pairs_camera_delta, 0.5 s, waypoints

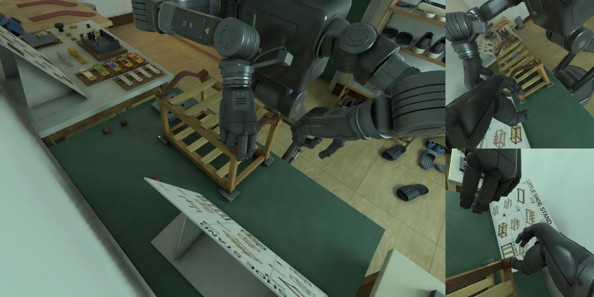R 42 -6 525, -7 65 75, 11 76 -65, 34, tips 14 23 124, 24 72 126, 6 72 125, -10 40 66, -22 39 60. L 200 -4 502, -1 61 79, 71 56 -43, 36, tips 15 -21 124, 24 -72 126, 7 -72 125, -10 -40 66, -21 -39 60. Base. Camera 635, 7 -66 -75

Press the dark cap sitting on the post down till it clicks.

R: position x=-3 y=-11 z=-12 rotation rx=-0.2 ry=-0.1 rz=+0.1 grip=+3 thumb thumb_x=+2 thumb_y=-3 thumb_z=+1 index index_x=+0 index_y=+0 index_z=+0 middle middle_x=+0 middle_y=+0 middle_z=+0 ring ring_x=+0 ring_y=+0 ring_z=-1 little little_x=+0 little_y=+0 little_z=+0 | L: position x=-1 y=+1 z=-1 rotation rx=-0.2 ry=-0.6 rz=-0.2 grip=-1 thumb thumb_x=+0 thumb_y=+0 thumb_z=+0 middle middle_x=+0 middle_y=+0 middle_z=+0 ring ring_x=+0 ring_y=+0 ring_z=+0 little little_x=+0 little_y=+0 little_z=+0 | base forward=+0 left=+0 turn_left=+0.0
